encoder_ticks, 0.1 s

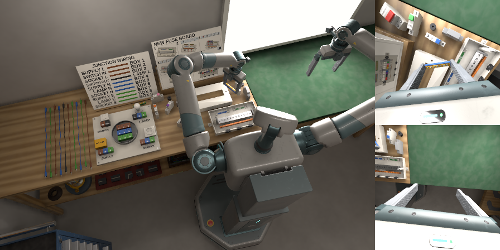R joints -4 120 25 112 -54 96 -148, 416 -452 351, 0 0 -100, 0 -100 0, 128. L joints 112 7 -113 95 -72 69 25, 575 -51 116, 6 0 -100, -83 -55 -5, 83. Torso joints 617. Base. Camera -303 347 1408, 46 -6 -88, -19 -98 -3
2005,3418,2337,3320,1433,3137,360,128,3325,2127,766,3134,1227,2831,2332,83,617,0,0,2048

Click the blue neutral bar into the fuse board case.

2005,3418,2337,3320,1432,3136,360,128,3395,2162,726,3281,1214,2770,2721,74,617,0,0,2048
